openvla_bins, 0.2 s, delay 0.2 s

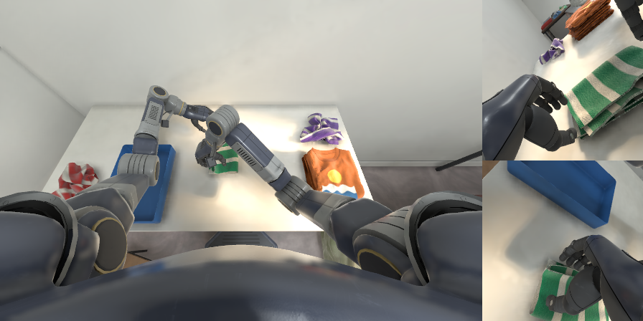R -102 12 619, 27 48 83, -95 1 30, 60, tips 15 9 124, 21 85 125, 4 85 125, -12 85 121, -28 87 109. L -147 -146 746, 29 45 85, -96 13 26, 41, tips 15 -19 124, 21 -75 126, 4 -74 125, -13 -75 122, -28 -77 109. Base. Head 0 62. Camera 666, 0 -47 -88

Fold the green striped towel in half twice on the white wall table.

126 127 132 128 126 125 98 128 136 128 128 120 128 128 120 128 128 120 128 128 120 128 125 129 128 128 128 128 79 128 124 128 128 130 128 128 129 128 128 129 128 128 129 128 128 128 128 128 128
